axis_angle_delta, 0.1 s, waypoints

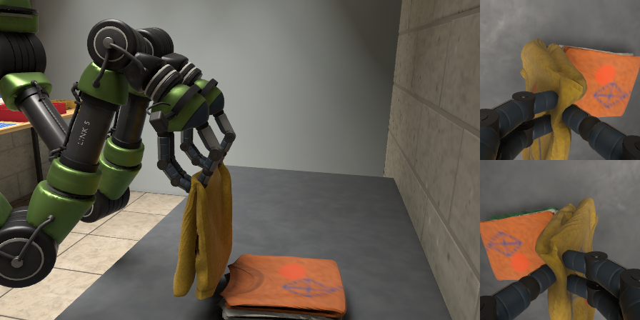R 572 -42 1066, 20 3 -98, -98 5 -20, 4, tips 0 -11 144, 12 10 146, -12 11 146. L 576 80 1066, 21 -3 -98, 98 4 20, 2, tips 0 9 144, 12 -10 145, -12 -10 145. Base. Camera 716 -653 1268, -11 96 -26, 99 12 1

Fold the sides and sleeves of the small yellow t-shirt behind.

right position: 1.8 0.3 -0.4; rotation: 0.17 -0.98 -0.04 0.3; gripper: 0.0; thumb: 0.0 0.8 -0.3; index: 0.0 -0.5 -0.2; middle: 0.0 -0.6 -0.2
left position: 1.7 0.3 -0.4; rotation: 0.09 -0.99 0.08 0.4; gripper: 0.0; thumb: 0.0 -0.7 -0.3; index: 0.0 0.6 -0.2; middle: 0.0 0.6 -0.2
base: 0.0 -0.1 0.0
